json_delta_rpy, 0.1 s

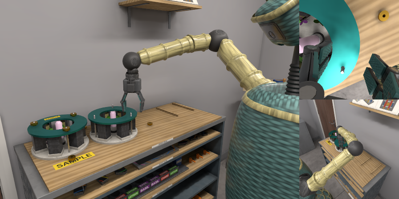R 693 -61 1031, 0 0 -100, -87 -50 0, 73. Base. Camera 46 690 1362, 56 -78 -28, -81 -59 0

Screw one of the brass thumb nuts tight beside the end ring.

{"arm": {"position": {"x": -1.1, "y": -26.7, "z": 0.4}, "rotation": {"roll": -0.1, "pitch": -0.1, "yaw": 3.8}}}
